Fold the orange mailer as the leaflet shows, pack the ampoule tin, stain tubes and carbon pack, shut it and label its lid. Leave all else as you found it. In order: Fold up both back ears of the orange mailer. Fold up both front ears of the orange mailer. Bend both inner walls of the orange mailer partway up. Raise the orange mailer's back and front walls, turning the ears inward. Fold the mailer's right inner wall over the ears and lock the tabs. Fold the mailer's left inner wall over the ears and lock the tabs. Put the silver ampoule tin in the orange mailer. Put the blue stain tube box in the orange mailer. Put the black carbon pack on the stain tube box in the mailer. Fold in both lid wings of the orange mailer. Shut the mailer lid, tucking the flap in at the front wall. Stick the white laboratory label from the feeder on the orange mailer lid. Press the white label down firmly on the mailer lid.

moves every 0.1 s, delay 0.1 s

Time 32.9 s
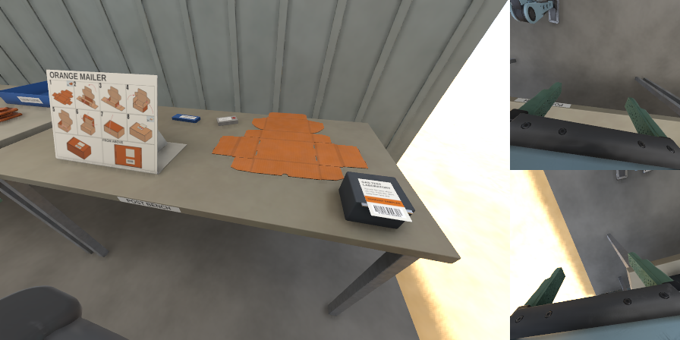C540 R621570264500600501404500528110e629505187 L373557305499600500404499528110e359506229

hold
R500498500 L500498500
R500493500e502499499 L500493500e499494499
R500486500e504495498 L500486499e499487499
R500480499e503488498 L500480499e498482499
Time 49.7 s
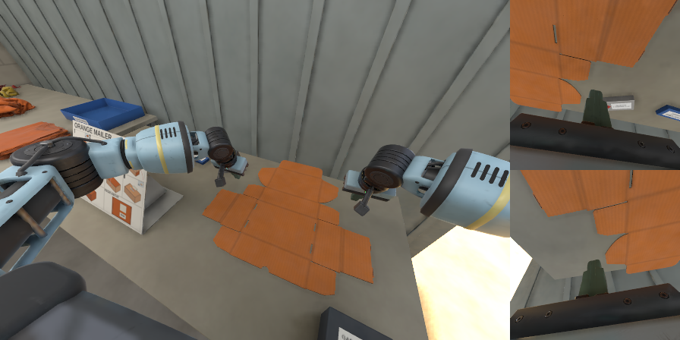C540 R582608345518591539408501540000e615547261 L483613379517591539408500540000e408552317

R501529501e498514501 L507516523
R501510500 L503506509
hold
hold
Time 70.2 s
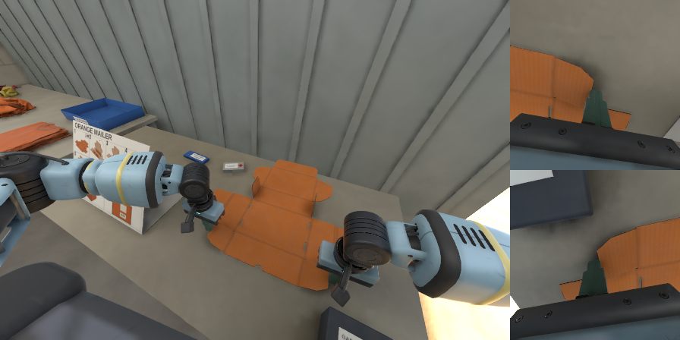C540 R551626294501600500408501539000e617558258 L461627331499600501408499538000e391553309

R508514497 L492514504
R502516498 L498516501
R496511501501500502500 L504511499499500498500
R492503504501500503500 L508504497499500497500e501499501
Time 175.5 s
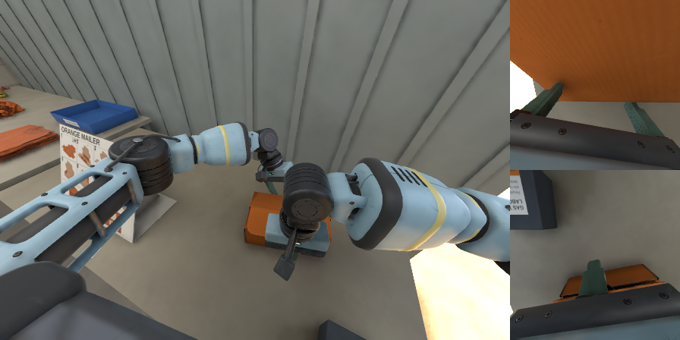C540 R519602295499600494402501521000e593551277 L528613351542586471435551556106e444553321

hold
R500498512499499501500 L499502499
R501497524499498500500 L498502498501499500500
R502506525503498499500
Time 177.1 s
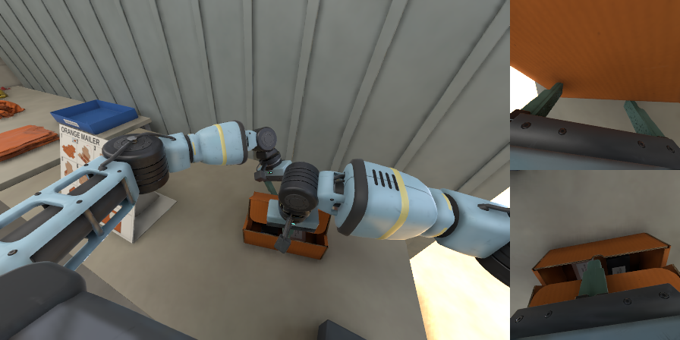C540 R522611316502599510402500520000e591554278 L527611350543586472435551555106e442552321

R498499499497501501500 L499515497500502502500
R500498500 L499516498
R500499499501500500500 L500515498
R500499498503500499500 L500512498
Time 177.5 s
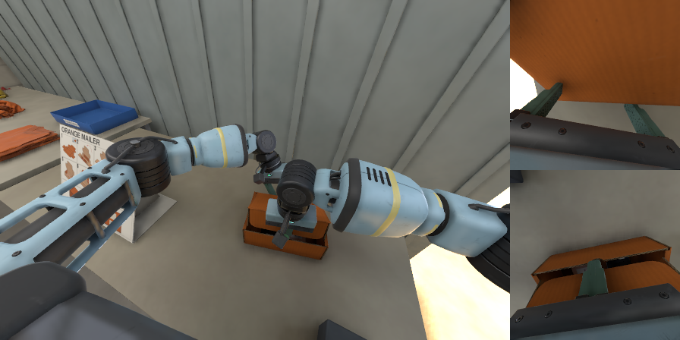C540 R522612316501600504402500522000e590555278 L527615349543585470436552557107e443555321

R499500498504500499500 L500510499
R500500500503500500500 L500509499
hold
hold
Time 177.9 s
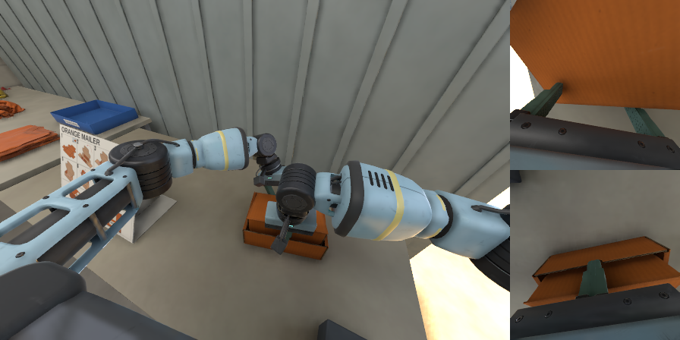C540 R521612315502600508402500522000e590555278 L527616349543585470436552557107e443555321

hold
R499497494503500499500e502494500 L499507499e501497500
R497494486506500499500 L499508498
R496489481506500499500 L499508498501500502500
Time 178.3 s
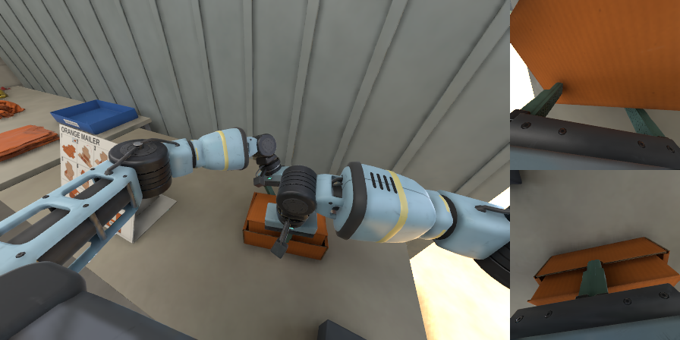C540 R521611313502599511402500522000e590554278 L527617349543585470436552557107e443555321

R496487479504500499500 L499509498
R496485481 L499509499
R496487482501500500500 L499510499
R497489486 L499510499
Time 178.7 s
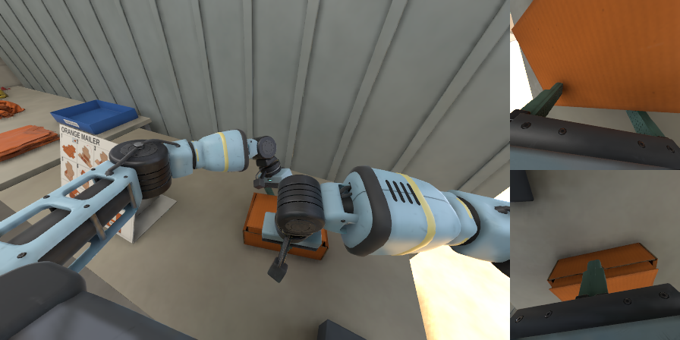C540 R519605305503599517402500522000e592551278 L527618349542586470436551557107e443555321

R498491490 L499510499
R499495495 L499508500
R500499498500500499500
hold
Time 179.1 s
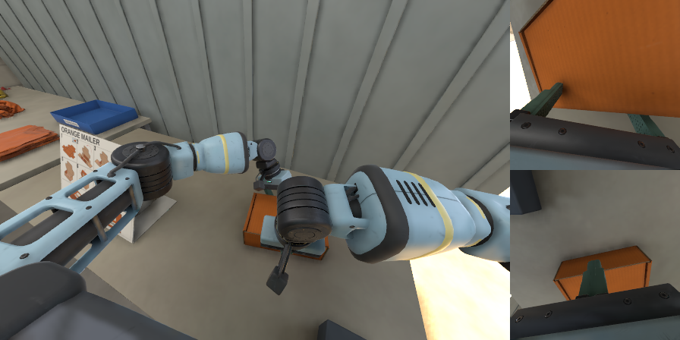C540 R518602301503598517402500522000e592549278 L527620349542586470436551557107e443556321

R500500500500500500500
R503500499 L500501500
R522498494498501501500e522496489 L500480504
R543495487496502501500 L499458505502500502491
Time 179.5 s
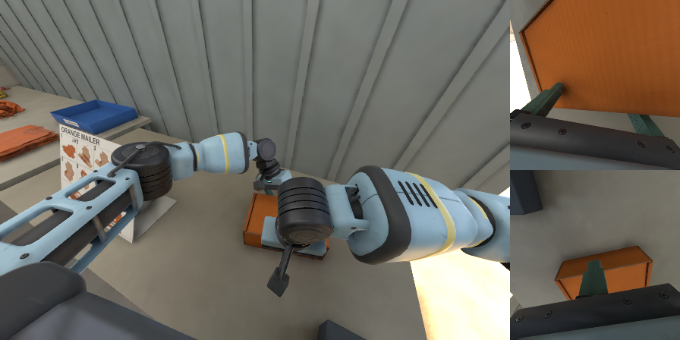C540 R520602300504598517402500522000e592549277 L527619349542586470436551557106e444556321

R554493483495502501500 L491454496509502507500
R555494482495502501500 L480469481516505514489e479455501
R554494483495502501500 L471485472521506518500e479451498
R554494484495502501500 L467494467523507519489
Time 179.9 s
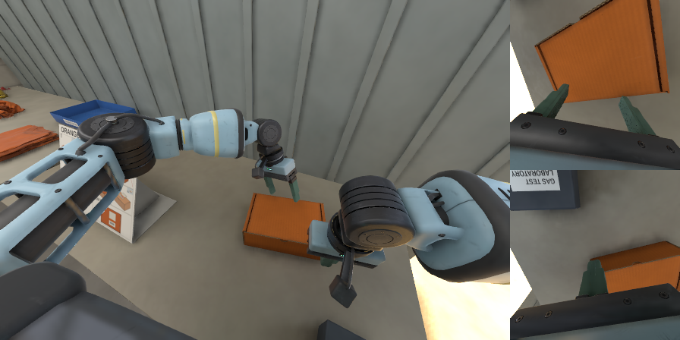C540 R545599292502600509403500525000e616547261 L519603343525596487433527569087e436537321

R554494484495502501500 L467498465523507520500
R554495484495502501500 L468498465523507520489
R554495484495502501500e528495451 L468499464523507520500
R550494485496501501500 L467499464523508521490
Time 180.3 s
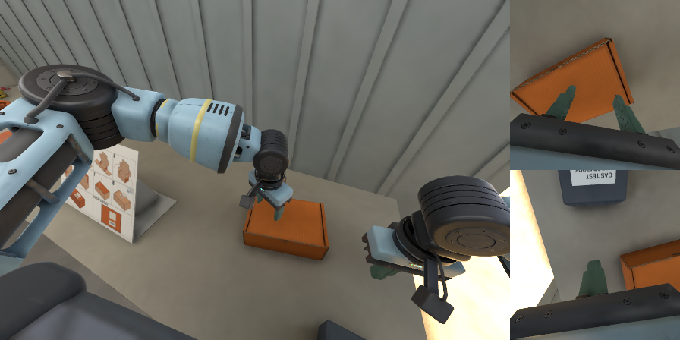C540 R569597285500600503404499528000e631546240 L506602328497598520439482577065e436520318

R531496490498501500500 L467498465523507521500
R511499496 L467498465523507521489e542477486
R501500501499500499500 L467498465523507520500e551482483
L469498468521506519500e554490482
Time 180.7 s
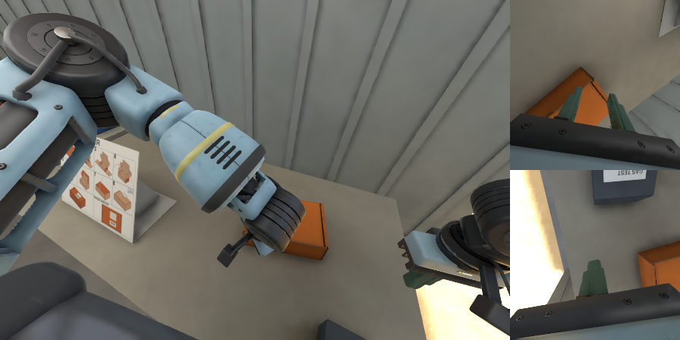C540 R577596282500600501404499529000e634546232 L493601315476584549456445571044e447512314

L482498480514504512500e538498488
L494499493
L499501499
R499501500
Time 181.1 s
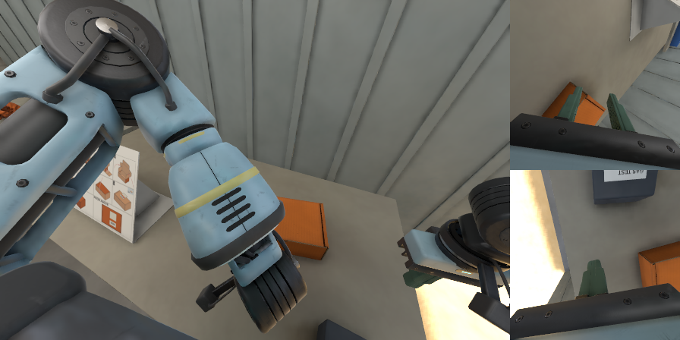C540 R577596283500600500404500528000e634546232 L487601308468570564468429562044e462509309

hold
B498500495
B494500486
B489500475
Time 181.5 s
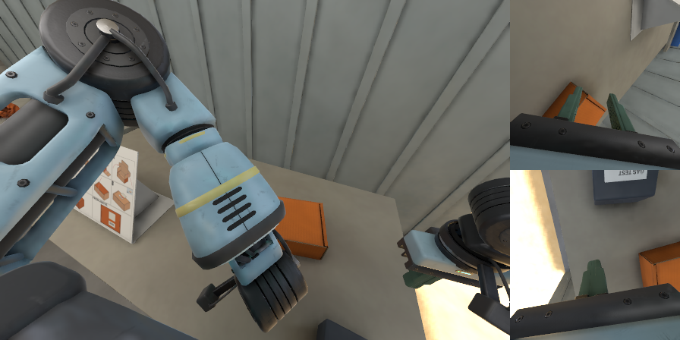C540 R577596282500600500404500529000e634546233 L487601308468570564468429563044e461510309

B484500465
B479501456
B476501448
B473501440
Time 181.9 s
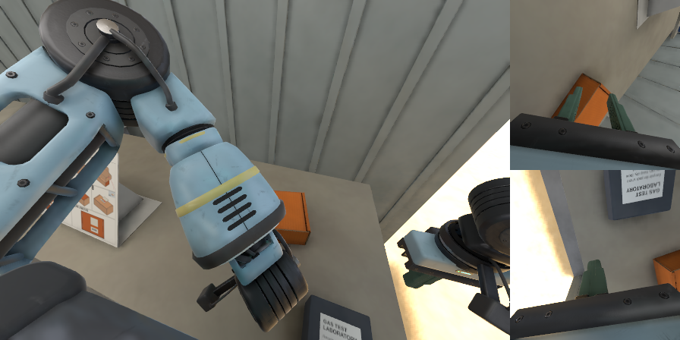C540 R577596282500600500404500529000e634546236 L487601308468570563468429563044e460510309

B470502433
B467502428
B466502424
B465502421
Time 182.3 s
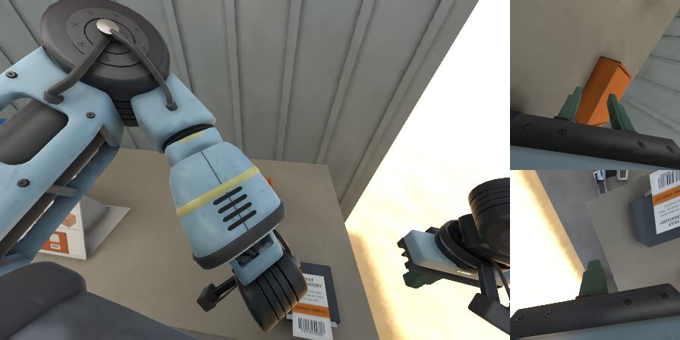C540 R577596283500600500404500529000e634546232 L487601308468570563468429562044e462510309

B464503419
B463503418
B463502419
B465502422
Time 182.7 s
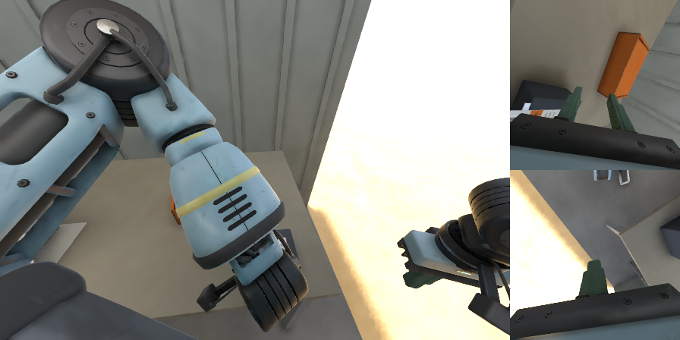C540 R577596283500600500404500528000e634546238 L487601308468570563468429562044e459510310

B467502426
B469502431
R499500501 B471502436
B475501443
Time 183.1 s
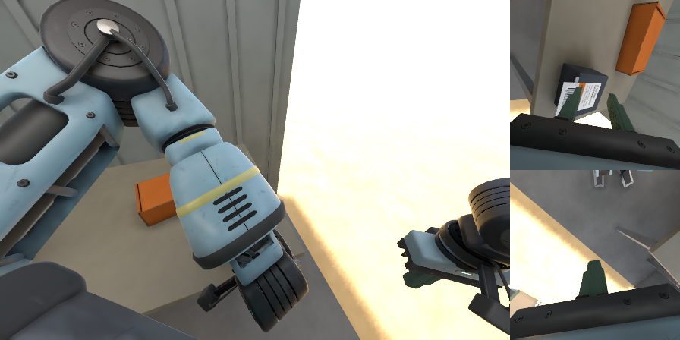C540 R577596283500600500404500528000e634546237 L487601308468570563468429562044e460510310

B479501452
B482501461
B486500470
B491500480
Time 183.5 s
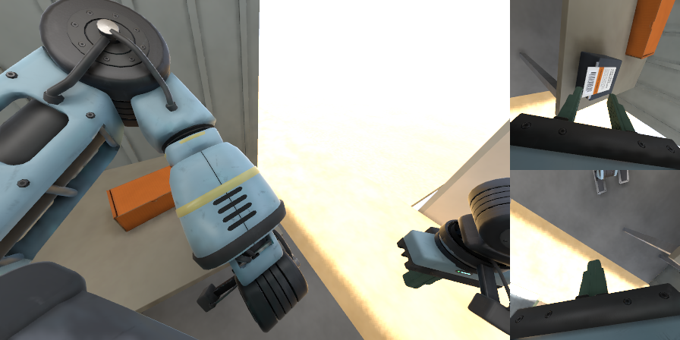C540 R577596283500600500404500528000e634546235 L487601308468570563468429562044e461510309

B496500490
hold
hold
hold
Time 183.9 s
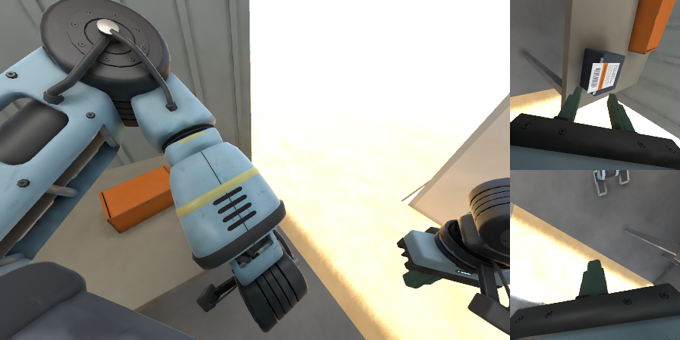C540 R577596283500600500404500528000e634546232 L487601308468570563468429563044e462510309

hold
L495510507500499500500
L490520516500497500500
L488524519
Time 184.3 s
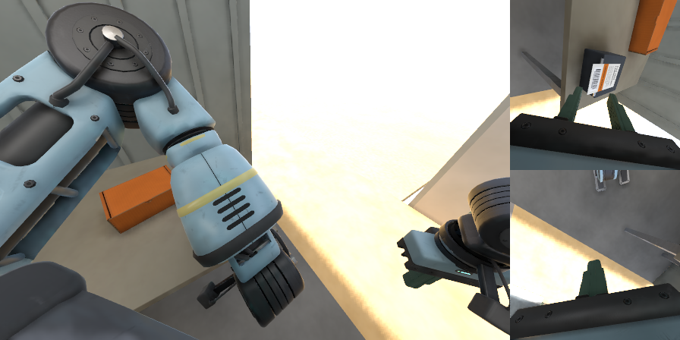C540 R577596283500600500404500529000e634546232 L485605311467570563466429562044e461513311

L489521517501498500494
L491518514
L493514514500500500488e491512507
L493503513e484504506
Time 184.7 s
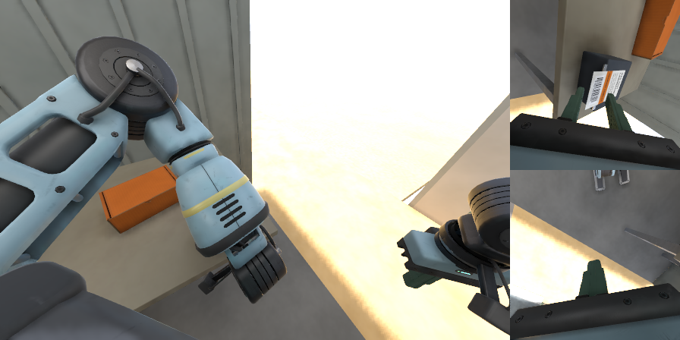C540 R577596283500600500404500529000e634546232 L481613317466570563466428561031e459517313

L494493511e480499505
L496492507500500500473e484500504
hold
hold
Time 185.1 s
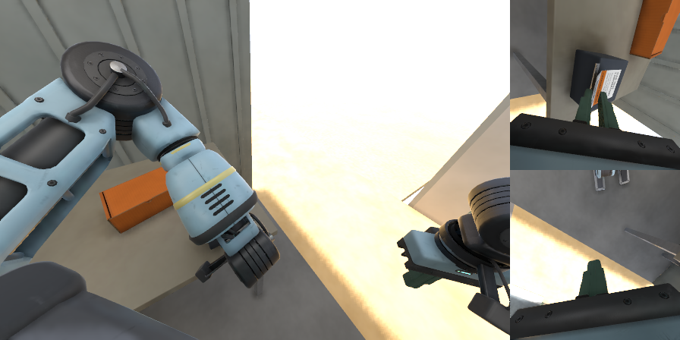C540 R577596283500600500404500528000e634546233 L479611321466570562465429561005e452518316

hold
hold
hold
hold
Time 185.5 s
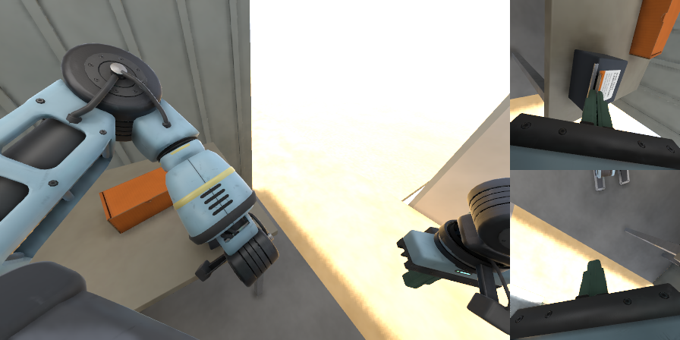C540 R577596283500600500404500529000e634546232 L479611321466570563465429561000e452519316

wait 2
L500491500
L500482501
L500476499
L501473496
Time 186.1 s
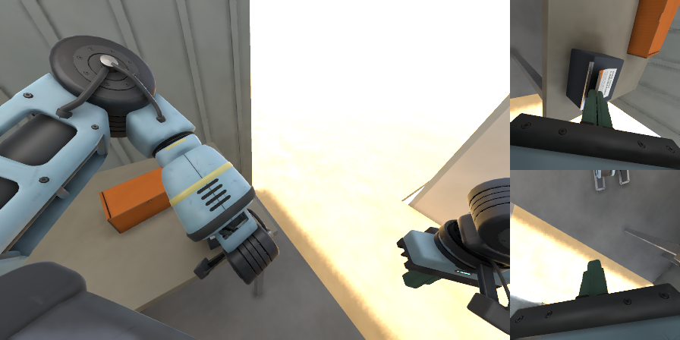C540 R577596283500600500404500529000e634546232 L479606321466570563465429561000e449514315

L504469492e496478490
L507467487e500476488
L512465478e507477486
L515467472e511479486
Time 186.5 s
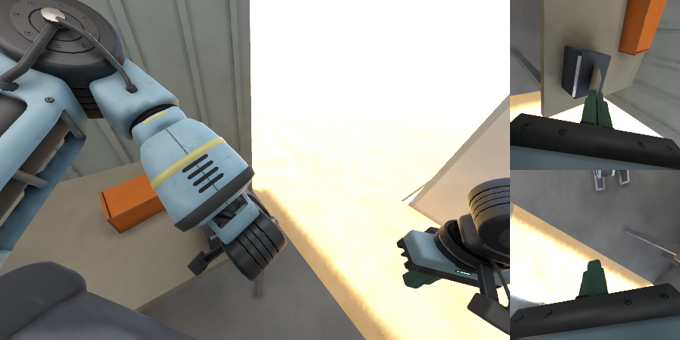C540 R577596283500600500404500529000e634546232 L481593316466570563466429561000e449504310

L510480481
L503494493
hold
hold
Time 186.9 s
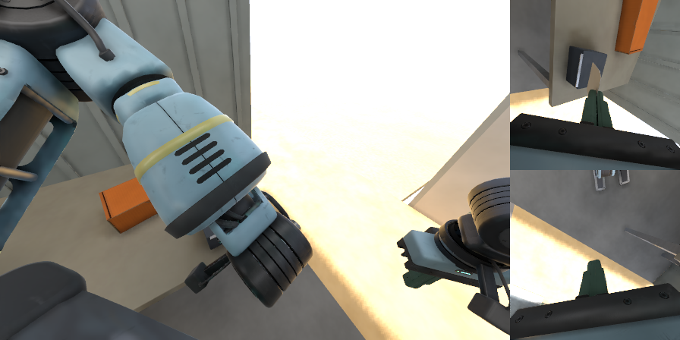C540 R577596283500600500404500529000e634546232 L485586310466570563465429561000e451501307

hold
hold
L480499514500498500500
L459498528500497500500
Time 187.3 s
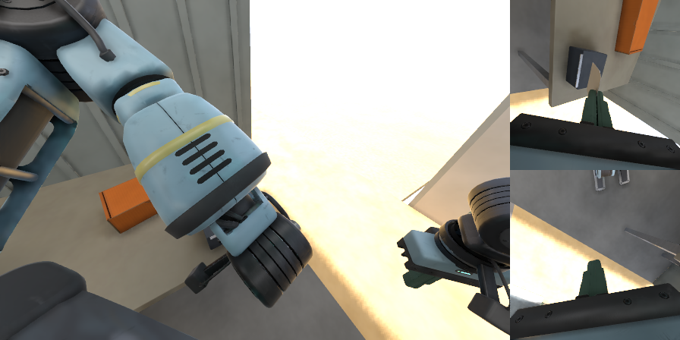C540 R577596283500600500404500528000e634546232 L485586310466570563466429561000e451501307

L448499533500496500500e431510510
L449499532500496500500e429516506
L450499532500496500500e428522500
L451497532501496500500e428526494
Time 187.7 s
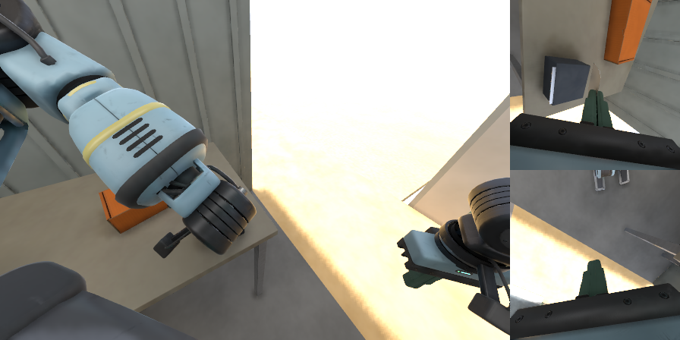C540 R577596282500600500404500529000e634546232 L465585322463570560462429560000e425505310

L450498532501496500500e431529488
L450499533500496500500e435531482
L451498533500496500500e443532478
L451498532501496500500e450532475
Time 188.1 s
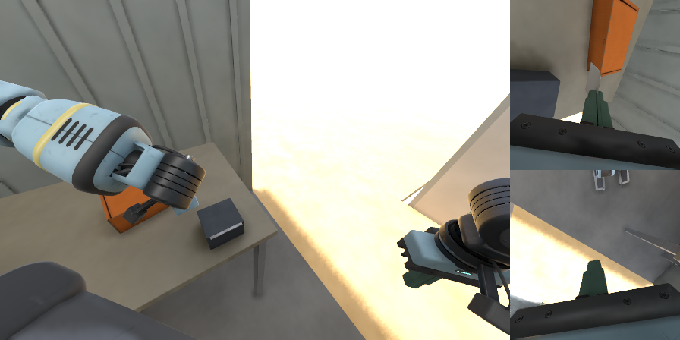C540 R577596283500600500404500528000e634546232 L444585337460571558459429557000e395517306

L451498532501496500500e455530473
L450498532500496500500e463526473
L451498533500497500500e471521475
L451498533501497500500e477520478
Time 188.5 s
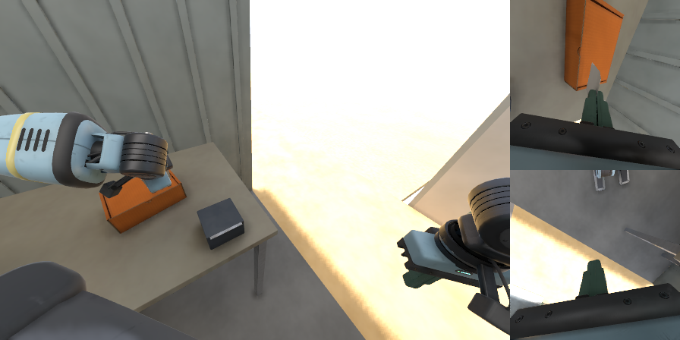C540 R577596283500600500404500529000e634546232 L422584350456571556455429554000e376529294

L451498533501496500500
L454498530500496501500
L472499519
L491499507501500500500
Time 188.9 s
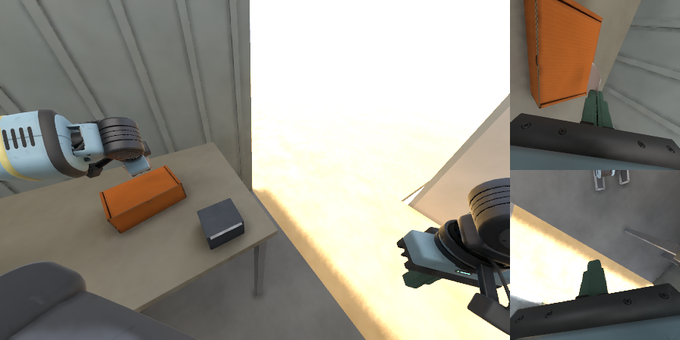C540 R577596283500600500404500529000e634546232 L401584364453571553452429552000e368536287

hold
hold
hold
hold
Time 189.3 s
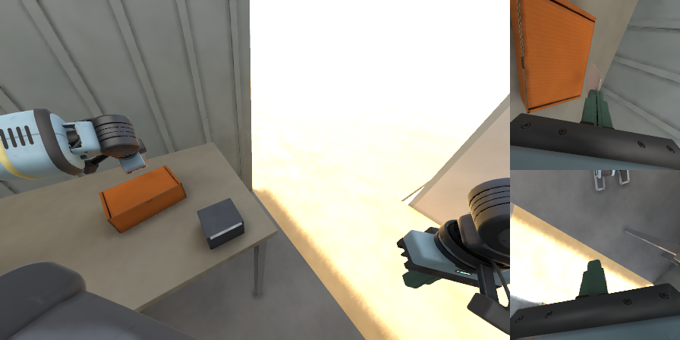C540 R577596283500600500404500529000e634546232 L398583366453570553452429551000e367537286

L501500500
L502500500
hold
hold
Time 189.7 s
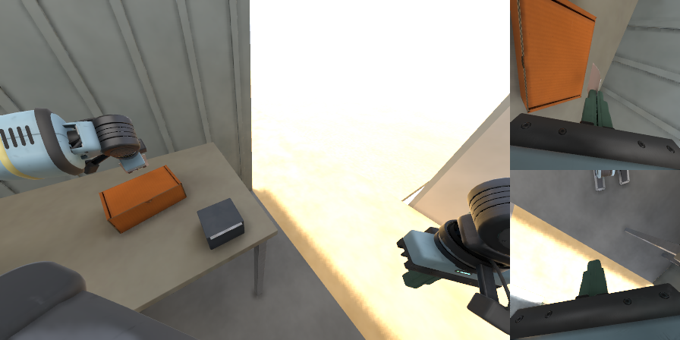C540 R577596283500600500404500529000e634546232 L399583366453570554452429551000e367536286

hold
L498513503
L497526506
L497528505
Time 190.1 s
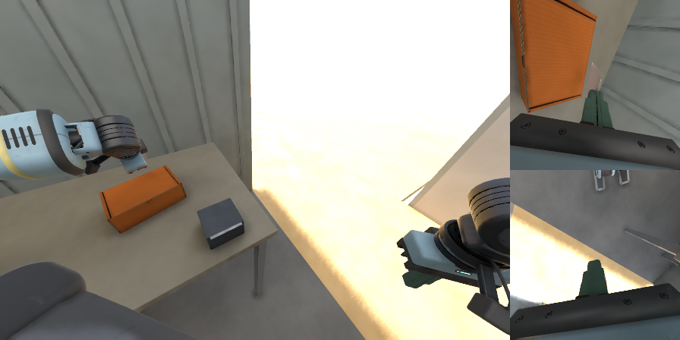C540 R577596283500600500404500529000e634546232 L399585366453570554452429551000e368537286

L500522501
L505518495
L509517490
L510518489
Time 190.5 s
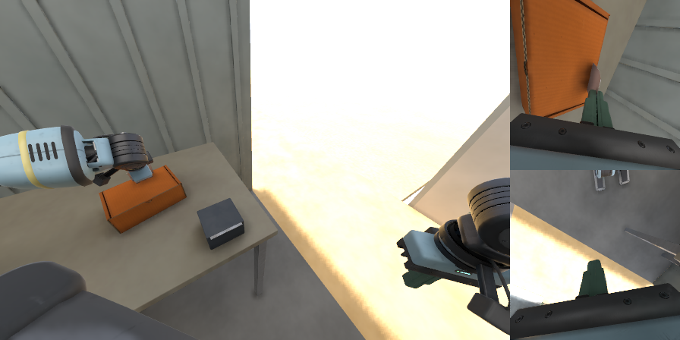C540 R577596283500600500404500529000e634546232 L399595366453570553452429551000e369539288

L509518491
L507519493
L505519495
L504518496
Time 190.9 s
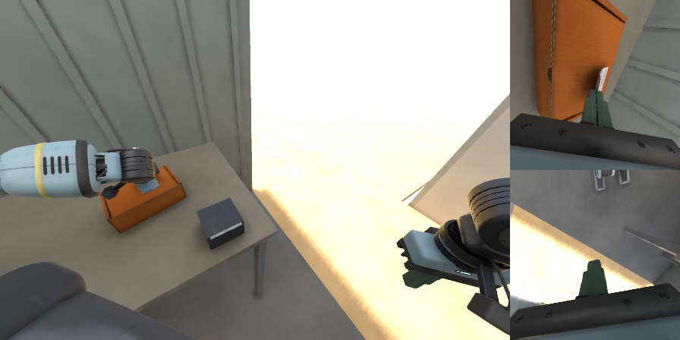C540 R577596283500600500404500529000e634546232 L403603363453570554452428551000e370541290

L503516497500500500514
L501510499
hold
hold
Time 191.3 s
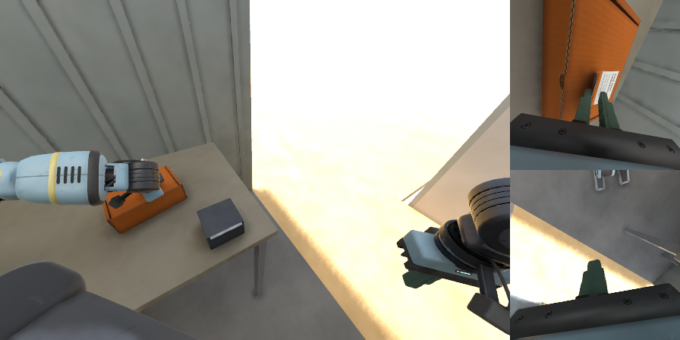C540 R577596283500600500404500529000e634546232 L404610361452570554453428551014e371543292

hold
hold
L500500500
L504500496
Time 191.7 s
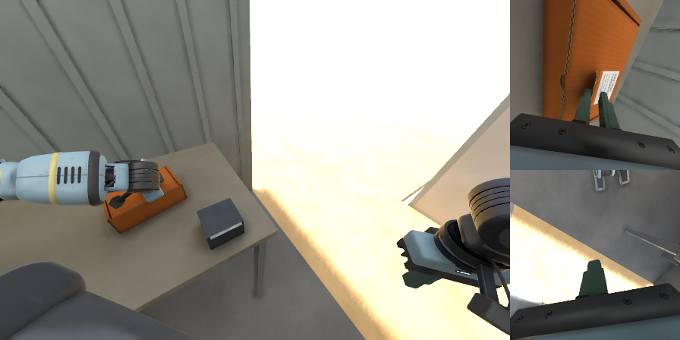C540 R577596283500600500404500529000e634546232 L404610361453570554452429551014e371543292

L508499491
L510498489
L510498489
L512496487498500499500
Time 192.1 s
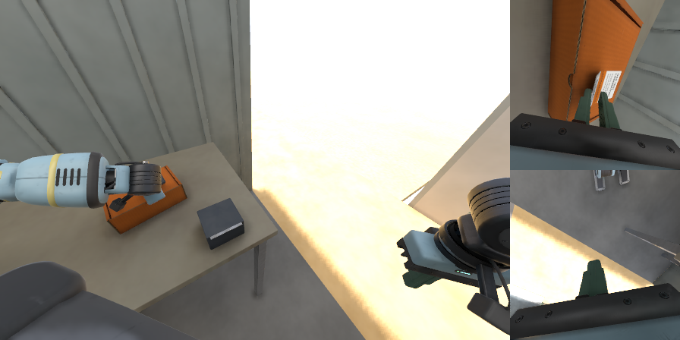C540 R577596283500600500404500529000e634546232 L406609358453570554452428551014e371543292

L512494486497500497500
L508491491493500494500
L502489498489500491500
L500487501488500489500
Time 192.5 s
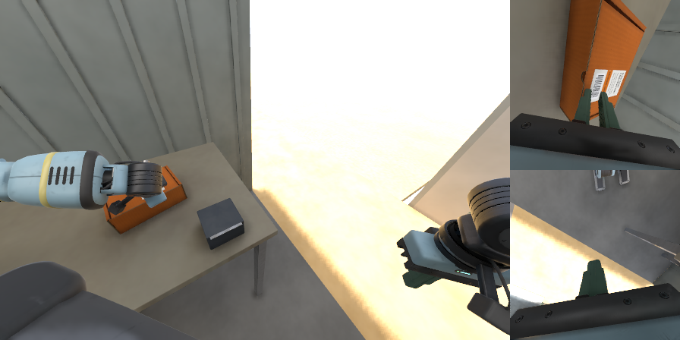C540 R577596283500600500404500529000e634546232 L411607353456575550449434555014e371542291

L500488501488500489500
L500488501487500489500
L500488502488500489500
L500493501493500493500
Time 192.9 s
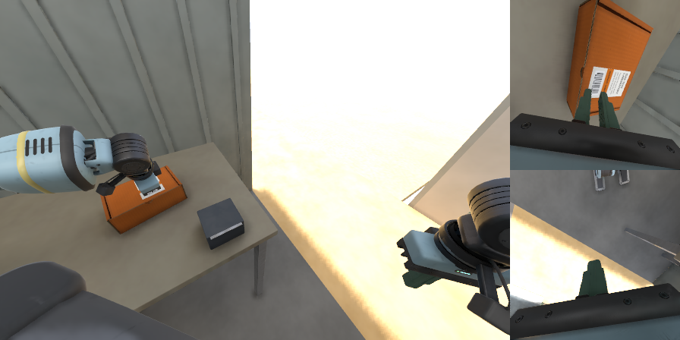C540 R577596283500600500404500529000e634546232 L411601354469589535440454565014e369540288

hold
L500500500
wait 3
L499500500
hold
hold
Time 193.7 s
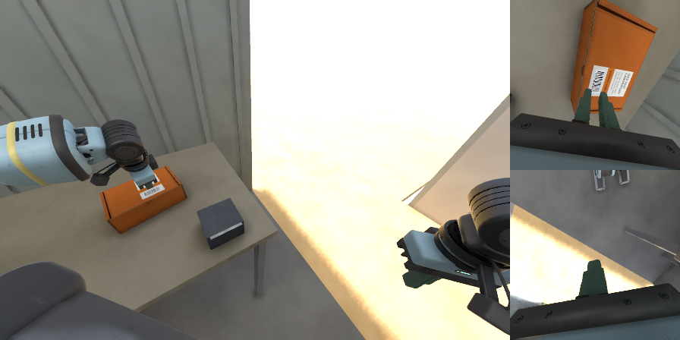C540 R577596283500600500404500529000e634546232 L411600354475592529437462568014e368540287

hold
L488504515494501495500
L476509530488501490500
L472511536486502487500e510497515
L474512534487502488500
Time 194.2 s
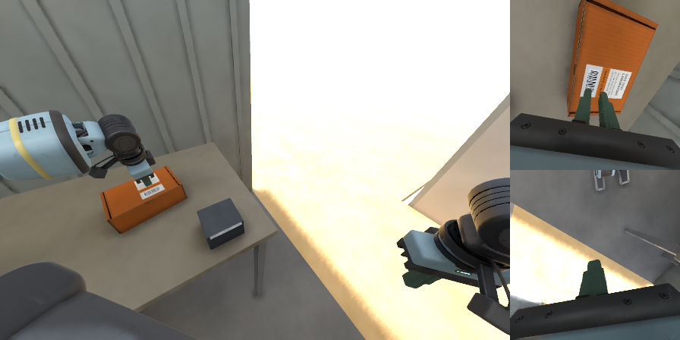C540 R577596283500600500404500528000e634546232 L406601360482596521436472571014e369540289

L478515530489501489500
L481523525489501490500
L486525518492501493500
L493521508496500497500
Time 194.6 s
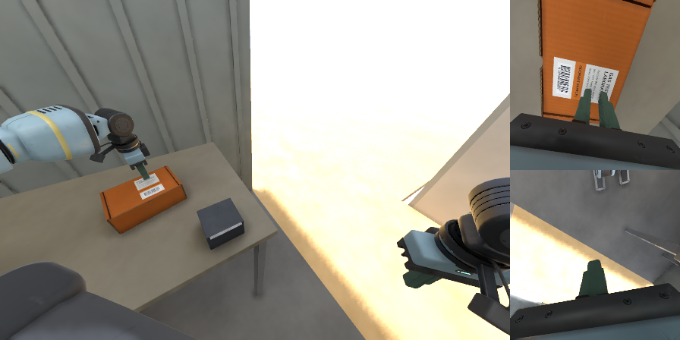C540 R577596283500600500404500529000e634546232 L396608373499600503435497576014e377541298

L498514501501500501500
L500506500505500504500
L501502499504500504500
L502495497500500501500
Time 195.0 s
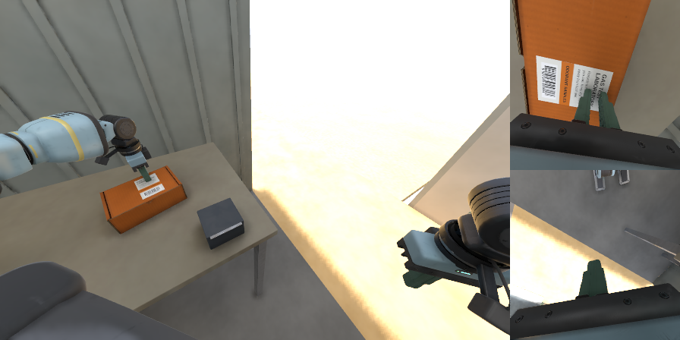C540 R577596283500600500404500529000e634546233 L394613376499600503435497576014e379543301

L507493490498500498500
L515494481497500497500e492496493
L516500481497500498500e493497492
L509505489e497499497
